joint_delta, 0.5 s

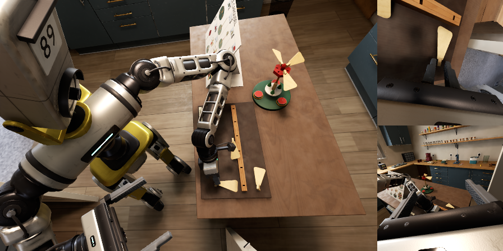R joints 38 32 -15 144 -102 60 -2, 332 -23 412, 32 94 -7, 94 -31 14, 110. L joints 48 61 -80 133 -147 62 120, 368 153 52, 45 -26 -85, 53 -70 49, 19. Torso joints 476. Base. Camera 440 45 793, -37 27 -89, 78 61 -14

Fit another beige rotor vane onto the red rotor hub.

L490483497477487492499500 B500500500
